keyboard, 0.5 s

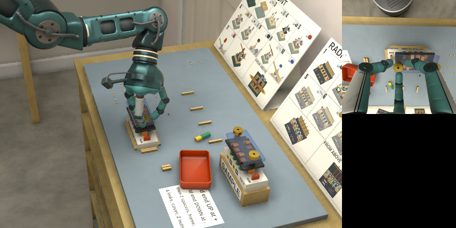R -51 798 1038, 0 100 1, 20 -1 98, 31, tips 0 -24 152, 20 12 152, -20 12 152. Base. Camera 1737, 1 61 80, 100 -2 0

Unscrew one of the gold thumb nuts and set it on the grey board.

> s1 e3 x1 thumb 0 1 0 index -1 -1 0
